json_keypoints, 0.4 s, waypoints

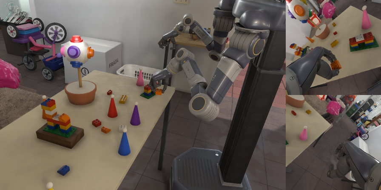R 372 -391 950, 0 0 -100, 98 -18 0, 26, tips 16 19 107, 16 75 108, 6 44 74, -10 40 66, -21 39 60. L 402 39 860, 0 1 -100, -99 13 0, 26, tips 15 -23 124, 24 -64 125, 7 -64 125, -10 -44 56, -22 -41 51. Base. Camera 407 1106 1422, 6 -87 -49, -99 -10 5
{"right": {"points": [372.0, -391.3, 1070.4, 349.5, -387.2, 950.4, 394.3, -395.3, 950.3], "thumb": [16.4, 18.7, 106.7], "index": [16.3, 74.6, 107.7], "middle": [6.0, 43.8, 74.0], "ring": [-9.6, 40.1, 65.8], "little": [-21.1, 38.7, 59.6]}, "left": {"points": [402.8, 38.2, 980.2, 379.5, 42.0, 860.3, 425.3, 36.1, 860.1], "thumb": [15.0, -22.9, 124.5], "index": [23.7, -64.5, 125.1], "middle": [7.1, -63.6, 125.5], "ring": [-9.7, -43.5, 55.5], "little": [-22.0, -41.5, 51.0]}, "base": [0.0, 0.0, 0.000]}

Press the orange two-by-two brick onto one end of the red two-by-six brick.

{"right": {"points": [372.0, -391.3, 1070.5, 349.3, -387.0, 950.5, 394.5, -395.2, 950.4], "thumb": [16.4, 17.8, 107.1], "index": [15.9, 75.2, 108.4], "middle": [6.0, 43.4, 73.4], "ring": [-9.6, 40.2, 66.0], "little": [-20.9, 38.7, 59.5]}, "left": {"points": [441.7, -40.9, 991.5, 427.4, -34.7, 871.5, 456.3, -47.3, 871.5], "thumb": [16.7, -44.9, 118.5], "index": [22.3, -55.3, 122.4], "middle": [5.8, -51.6, 120.9], "ring": [-9.8, -42.9, 55.6], "little": [-21.7, -41.5, 50.9]}}
